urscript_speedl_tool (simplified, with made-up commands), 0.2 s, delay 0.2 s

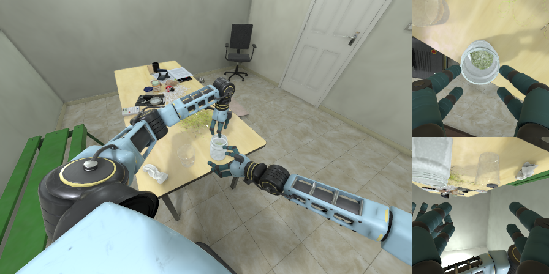R 57 474 331, -66 41 63, -66 9 -75, 80, tips 19 -48 131, 19 48 131, -19 48 131, -19 -48 131. L 68 478 506, 0 100 0, 47 0 88, 52, tips 19 34 131, 19 -34 131, -19 -35 131, -19 34 131. Camera 682, 0 72 69, 100 0 0

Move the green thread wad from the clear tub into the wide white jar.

right: speedl(in_tool([0.000, 0.000, 0.000, 0.00, 0.00, 0.00]), a=5)
right: rq_move(73)
right: set_thumb([0.000, 0.000, 0.000])
right: set_index([0.000, 0.000, 0.000])
right: set_middle([0.000, 0.000, 0.000])
right: set_ring([0.000, 0.000, 0.000])
left: speedl(in_tool([-0.002, -0.001, -0.044, 0.00, 0.00, 0.00]), a=5)
left: rq_move(136)
left: set_thumb([0.000, 0.000, 0.000])
left: set_index([0.000, 0.000, 0.000])
left: set_middle([0.000, 0.000, 0.000])
left: set_ring([0.000, 0.000, 0.000])
